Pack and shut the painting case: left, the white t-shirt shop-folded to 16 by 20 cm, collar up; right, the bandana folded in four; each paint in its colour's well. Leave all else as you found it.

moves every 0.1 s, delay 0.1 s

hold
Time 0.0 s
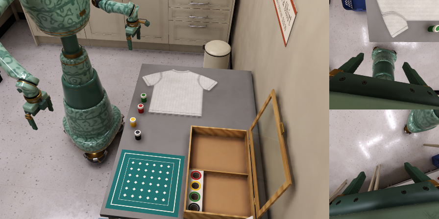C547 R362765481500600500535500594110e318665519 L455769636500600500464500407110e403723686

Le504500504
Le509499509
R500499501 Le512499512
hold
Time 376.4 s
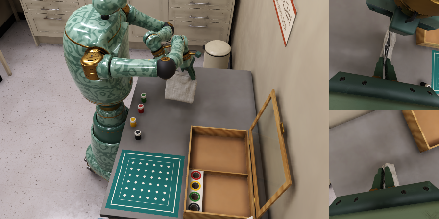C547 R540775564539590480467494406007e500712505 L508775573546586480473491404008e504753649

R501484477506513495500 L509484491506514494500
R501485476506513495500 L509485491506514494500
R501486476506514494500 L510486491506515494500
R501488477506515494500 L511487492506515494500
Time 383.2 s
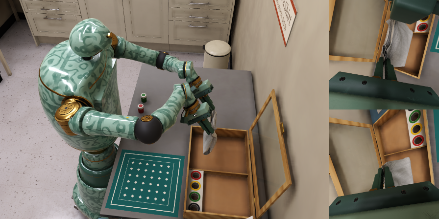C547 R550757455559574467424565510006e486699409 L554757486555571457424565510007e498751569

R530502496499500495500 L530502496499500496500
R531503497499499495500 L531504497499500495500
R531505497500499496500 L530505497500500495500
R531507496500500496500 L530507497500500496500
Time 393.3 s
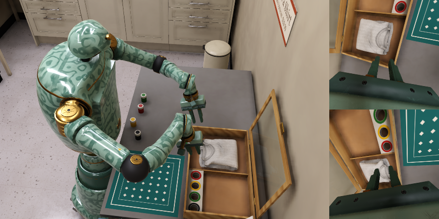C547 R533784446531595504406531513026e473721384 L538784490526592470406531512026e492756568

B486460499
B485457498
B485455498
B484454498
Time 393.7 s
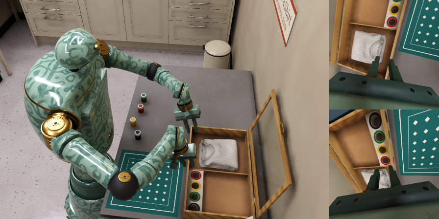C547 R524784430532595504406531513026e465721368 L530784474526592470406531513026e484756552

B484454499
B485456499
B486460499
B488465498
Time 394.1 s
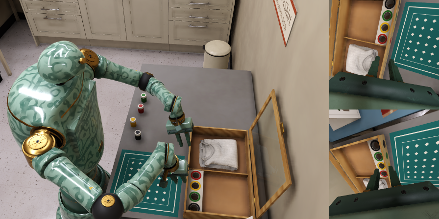C547 R515784410532595504406531513026e455721349 L521784454526592470406531513026e475756533

L500499501 B490471499
B493479499
B495487499
B498494500
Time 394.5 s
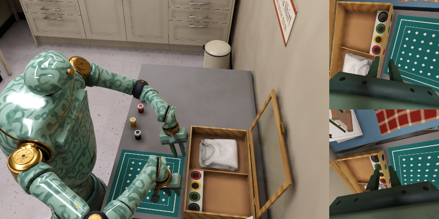C547 R508784397532595504406531514026e448721337 L514784441526592470406531514026e469756520

hold
hold
hold
hold
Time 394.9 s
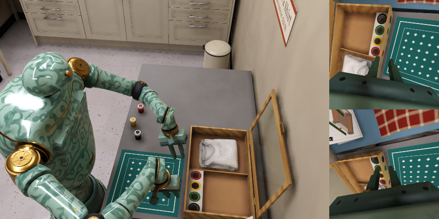C547 R508784396532595504406531514026e447721335 L514784440526592470406531513026e469756519

R491501501500500501500 L492501505501500501500
R481503503501500502500 L483502511501500502497
R468506505501500504500 L472505518502500504500
R458508506501499506497 L463508525503499506500
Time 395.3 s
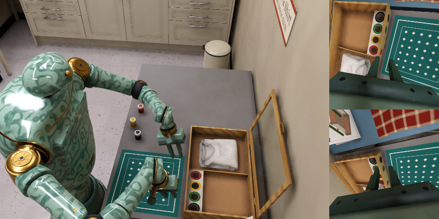C547 R504784397530595505405529514026e446721334 L511785442525592471405530514023e468756521

R452511506502499507500 L456511528504499507500
R450513507502499508500 L453512528504499507500
R449515507501499508500 L453514528504499507500
R449516507501500508500 L452516527504499507500e482504526
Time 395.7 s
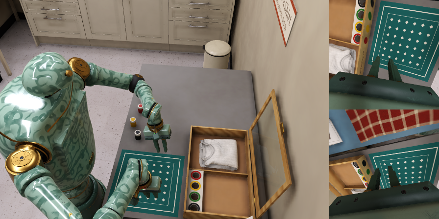C547 R484789399521597507403520513023e442722330 L493789454517595476403521513023e463756534

R449517507502500507500 L453518525504500507500e481505523
R450518507502500506500 L453519524504501507500e480505522
R451520506501501506500 L453521523504501506500
R452522506501501506500 L453523523504500506500
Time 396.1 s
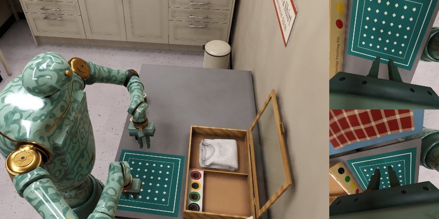C547 R463797402512599510401510514023e439727328 L473797465508598481402511514023e454758545

R455522506501500505500 L455524521504500506500
R459521506501500505500 L459523518504501505500
R469516505501500504500 L470518512503501503500
R479511503501500503500 L480512508502500502500
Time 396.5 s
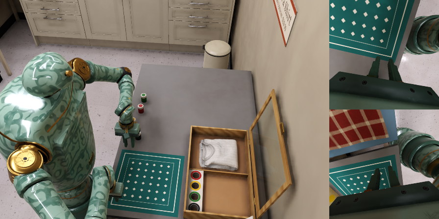C547 R443807405504599511401503515023e437736328 L453807474501599486401503515023e444761553

R490506501 L489506504501500502500
hold
hold
hold
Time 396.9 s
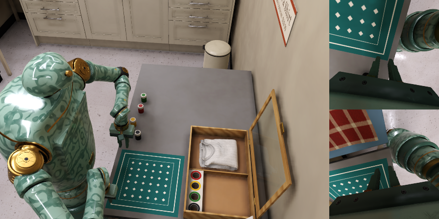C547 R438810406502599512401500515023e436739328 L448810476498599488401500515023e441762555

hold
R500503499 L500504501
R500507499499500500500 L500508501
R500511499 L499511501501500500500
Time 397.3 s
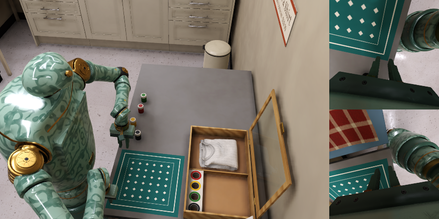C547 R438811406502599512401500515023e435739328 L448812476498599488401500515023e441762555

R500512499499500500500 L499512501501500499500
R500513499498500500500 L499513501501500499500
R500513499 L499513502502500500500
R501511500499500500500 L499511501
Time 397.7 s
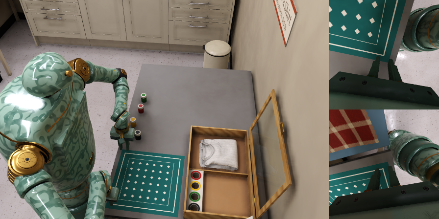C547 R438817405502600509401500515023e435742329 L448817477499600490401500515023e439764554

R500508500 L499509501e494505499
R500504500 L500505501e495504499
Le498501499
hold
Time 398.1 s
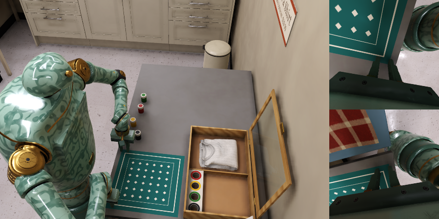C547 R438820405501600509401500515023e435744330 L448820477499600491401500515023e437766554

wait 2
R500501500 L500500500
R500502500 L500501500
R500502500 L499502500
R499502500 L499502499
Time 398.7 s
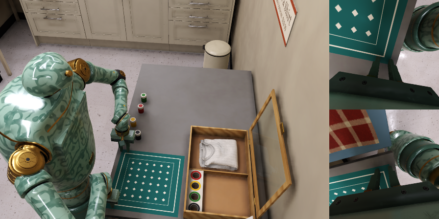C547 R438820405501600509401500515023e435744330 L448821477499600491401500515023e437766554

R499502500 L500502499
L500502500
R500502500 L500502500
R500502501 L499502500
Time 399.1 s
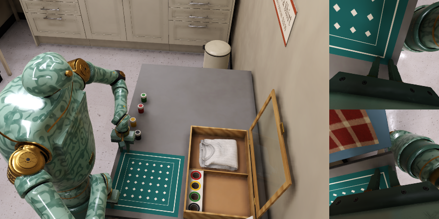C547 R438821405501600509401500515023e435745330 L448822477499600491401500515023e436766554

R500502501 L499502500
R500502500
hold
R500502500 L500502500500500500500
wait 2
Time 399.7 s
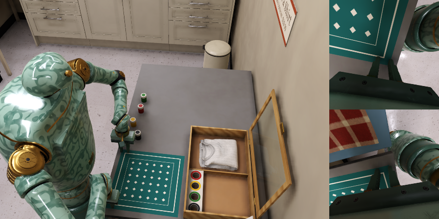C547 R438822405502600509401501515023e435745331 L448822477499600491401501515023e436766553

R501502500500500501495 L500502500500500500495
R502502500 L501502500
R502502500500500501494 L502502500500500500490
R502502500 L503502499
R503502500500500500496 L503502499500500500497
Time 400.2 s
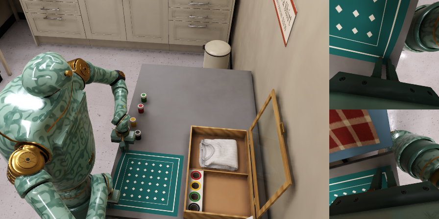C547 R439822405501600509401500515013e435745331 L448822477499600491401501515012e436766553

R503502499 L504501500
R503502499500501500497 L503502500500500500497
R503502500 L503502500
R503502500 L503502499
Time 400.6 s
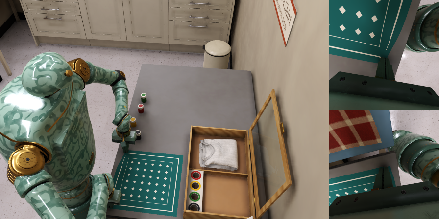C547 R440822405502600508401500515001e435745331 L449822477499600491401500515001e437766553

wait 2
L501501500
hold
L501502500
hold
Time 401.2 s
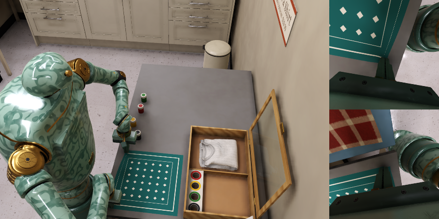C547 R441822405501600508401500516001e435745331 L450822477499600491401500515001e437766553

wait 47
R501500500 L501499500
R501497499 L501497500
R501494500 L501494500
R501492500500500500495 L501492500
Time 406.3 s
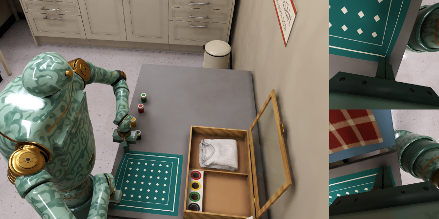C547 R441821405501600508401500516001e436744331 L450821477499600491401500515000e438766553

R501491500 L501491500
R501492500 L501491500
R501493500 L501493499
R500494500 L501495500
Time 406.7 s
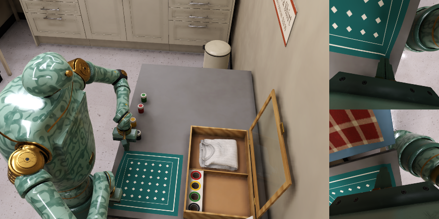C547 R441817405501600508401500516000e436742330 L451817477499600491401500515000e439765553

L500497500
R500499500
hold
hold
R501500500500499500512 L500500499500500500510
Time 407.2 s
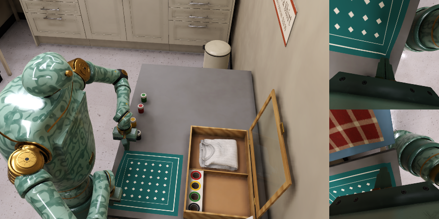C547 R442816405501600508401500516000e437741330 L451816477499600491401500515000e440764553

R501500500499499500535 L502500499501500500528
R502500501 L503500499502500500500
R502501501498500501516 L503501499502500500508
R502502501 L502502499502500500500
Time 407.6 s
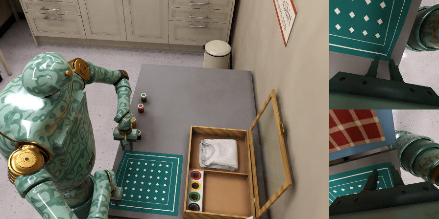C547 R442816405501600507401500515043e437741331 L452816476499600493401500515037e441765552

R501503501499500500500 L501503499
R500505500 L500505499
R500506500 L500507499
R500506501 L500506500
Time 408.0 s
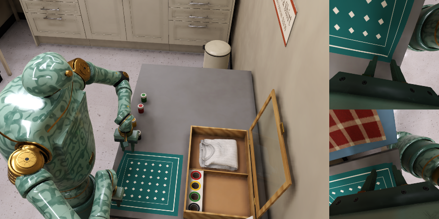C547 R443818405501600506401500515043e439742332 L453818476499600495401500515036e442765550

R500505501 L500505500
hold
hold
hold
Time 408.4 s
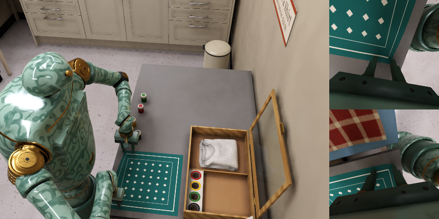C547 R443820406501600506401500515043e438743333 L453820476499600494401500515036e441766550

R500500500
R500501500 L500501500
R500502500 L500502500
R499502500 L499503500
R499502500 L499502500
R499502500 L500502500
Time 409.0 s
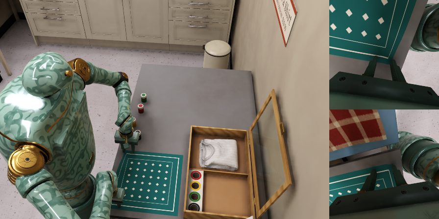C547 R443821406501600506401500515043e438744333 L453821476499600494401500515036e440767550

R500502500 L500502499
R500502500 L500502499
R500502500 L499502500
R500503500
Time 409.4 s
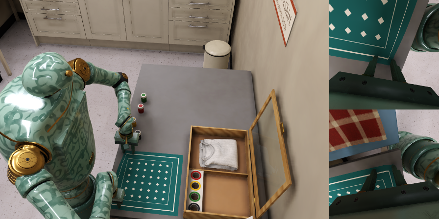C547 R443822406501600506401500515043e438744333 L453822475499600494401500515036e440767550

hold
hold
R500502500500500501496 L500502500500500500496
hold
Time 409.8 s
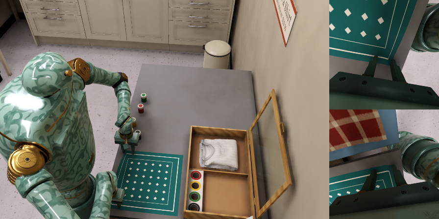C547 R443822406501600505401500515043e438744333 L453822475500600494401500515036e440767550

R500502500500500501495 L501502500500500501493
R501502500
R501502500500500501496 L501502500500500500497
R501502500
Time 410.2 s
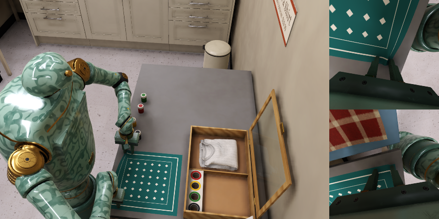C547 R444822406501600505401500515030e438744333 L453822475499600495401500515025e440767550

R501502500501500500496 L501501500500500500497
hold
R501502500500500501496 L501502500500500500496
hold
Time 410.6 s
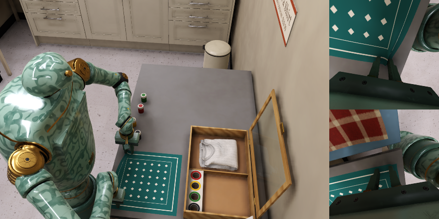C547 R444822406501600506401500515022e438744333 L453822475499600495401500515018e440767550

R501502500500500500496 L501502500500500500496
R502502499 L502502500
R501502499500500500496 L502502500500500501497
R502502499
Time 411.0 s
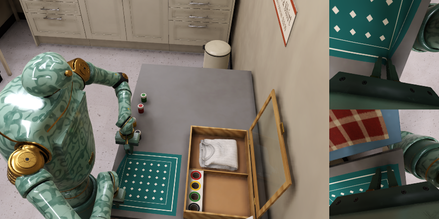C547 R445822405501600505401501515013e438744333 L454822475499600495401500515011e441767550

R501502500500500501496 L501502501500500500497
L502502501
R501502500500500500497 L501502500500500500497
L502502500
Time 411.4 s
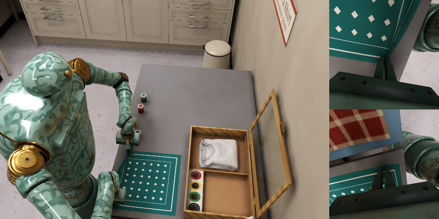C547 R445822405501600505401500515001e439744333 L454822475499600495401500515002e441767549

R501502499
hold
hold
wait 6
R501503500
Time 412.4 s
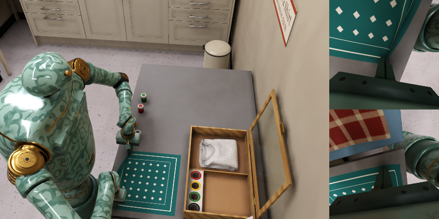C547 R445822405501600505401500515000e439744333 L454822475499600495401500515002e441767549

hold
R501502499
hold
hold
hold
hold
hold
hold
hold
R500503500
hold
hold
R500502499
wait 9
R500503500
hold
R500502499
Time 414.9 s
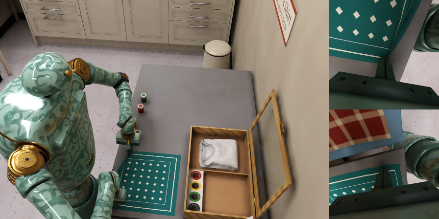C547 R445822405501600505401500515000e439744333 L454822475499600495401500515002e441767549

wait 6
R500503500
hold
hold
R501502500
hold
hold
R500502499
hold
hold
hold
hold
hold
R500503500
hold
hold
R500499499
R500495499501500501510
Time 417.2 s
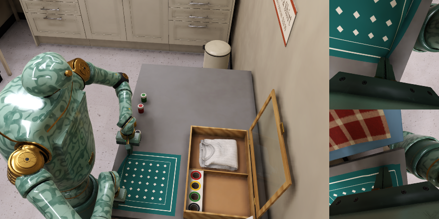C547 R445822405501600505401500515000e439744334 L454822475499600495401500515002e441767549

R497489500
R494485501500500500526
R491487501499500498500
R488492500500500498510
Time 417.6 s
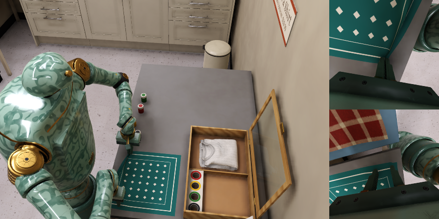C547 R444817405501600505401500515034e439742332 L455822475499600495401500515002e441767549

R489497500500500499500
R493501500
hold
hold
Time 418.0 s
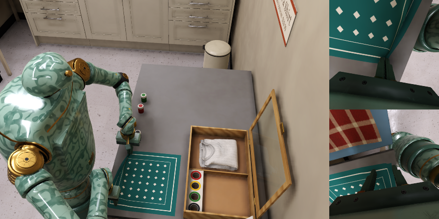C547 R440816405503600505401502515044e438742332 L455822475499600495401500515002e441767549

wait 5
R501503501
R501505502499500500497
R501506502
R501506502499499499500
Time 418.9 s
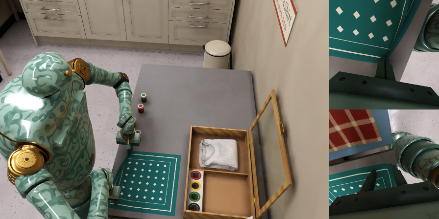C547 R440817406503600505401502515041e439743333 L455822475499600495401500515002e441767549

R501506502
R501506501499500500500
hold
hold
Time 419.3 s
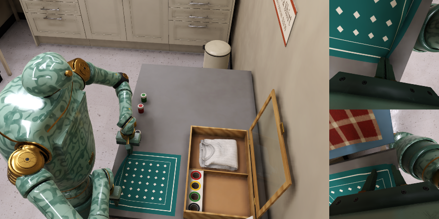C547 R441820407503600503401503514041e439744334 L455822475499600495401500515002e441767549

hold
R500500501
R500501501
R500502500
R500503500
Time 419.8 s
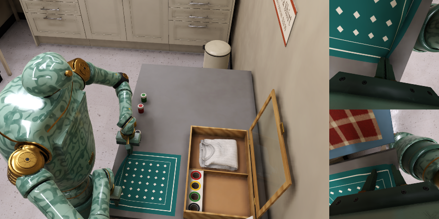C547 R441820407503600503401503514041e439745335 L455822475499600495401500515002e441767549

hold
R500502500
R500502500
R500502500
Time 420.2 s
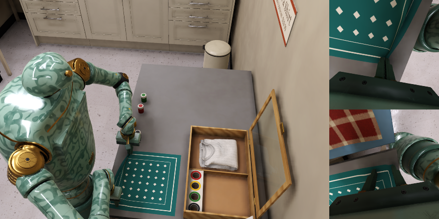C547 R441821407503600503401503514041e439745335 L455822475499600495401500515002e441767549

R500502500
R500502500500500500497
hold
R500501500500500500490
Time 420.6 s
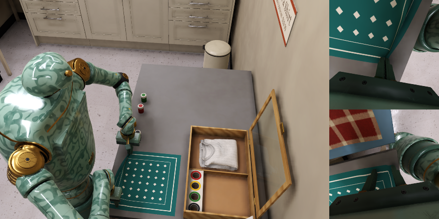C547 R441822407503600503401502514038e439746335 L455822475499600495401500515002e441767549

hold
R500501500500500500510
hold
hold
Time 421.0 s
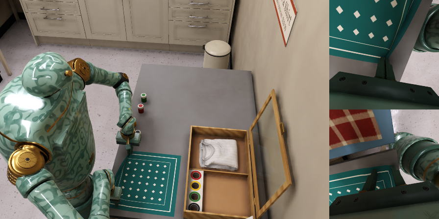C547 R441822407503600503401502514040e439746335 L455822475499600495401500515002e441767549

R500502500500500499495
R501502500
R502502499500500500493
R503502499
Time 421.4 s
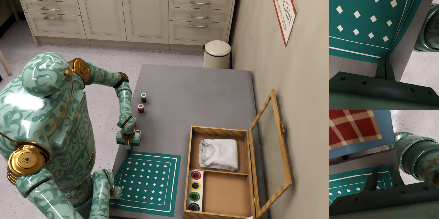C547 R441822407503600503401503514030e439746335 L455822475499600495401500515002e441767549

R503502499500500500496
hold
R502502499500500499496
R503502499
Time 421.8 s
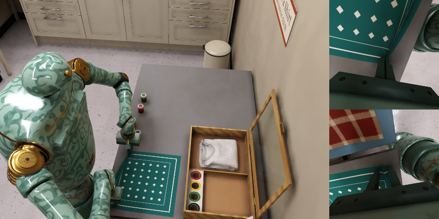C547 R441822407503600503401503514022e439745335 L455822475499600495401500515002e441767549

R503502500500501500495
hold
R502502499500500500496
R503501499
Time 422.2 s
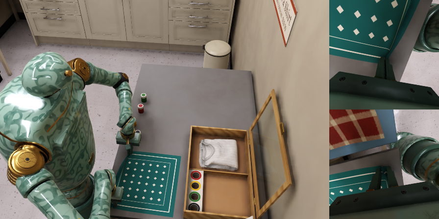C547 R442822407503600503401503515013e439745335 L455822475499600495401500515002e441767549

R503502499500500500496
R503502500
R502502500500500500497
R503502500
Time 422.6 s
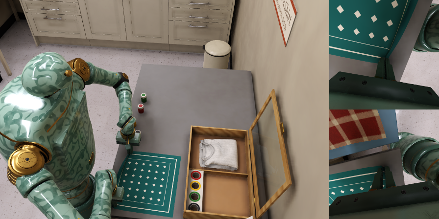C547 R443822406503600503401502514002e440745335 L455822475499600495401500515002e441767549

R503502500500500499495
hold
hold
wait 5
R502498499 L501498501
